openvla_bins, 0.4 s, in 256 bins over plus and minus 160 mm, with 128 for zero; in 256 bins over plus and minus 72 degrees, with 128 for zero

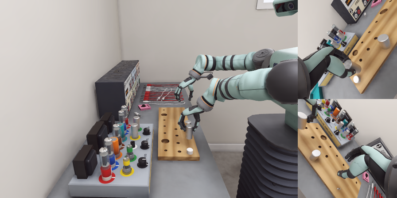R 181 0 952, 3 94 34, -99 8 -14, 42, tips 13 12 105, 18 67 105, 4 67 105. L 165 120 767, 2 94 35, 95 8 -29, 23, tips 13 -20 104, 18 -56 105, 3 -55 105. Base. Camera 494, -3 -94 -35

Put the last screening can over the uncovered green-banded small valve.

131 172 92 127 101 118 135 128 128 128 128 128 128 128 128 128 100 89 96 128 128 128 26 128 128 128 128 128 128 128 128 128 128 128 128
